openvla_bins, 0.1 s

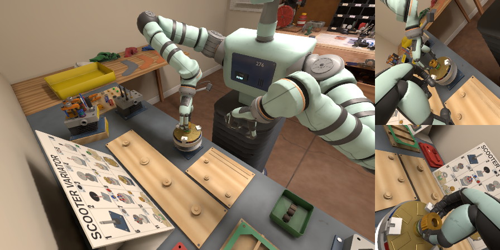R -2 -3 678, 4 75 66, -32 63 -71, 26, tips 13 20 104, 20 58 105, 5 59 105. L 156 23 513, 4 75 66, 72 44 -54, 28, tips 13 -11 91, 13 -68 92, 5 -37 62. Base. Camera 580, -4 -75 -66

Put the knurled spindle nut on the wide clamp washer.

128 128 128 130 160 155 37 128 128 128 128 128 128 128 128 128 128 128 128 128 128 128 89 128 128 128 128 128 128 128 128 128 128 128 128
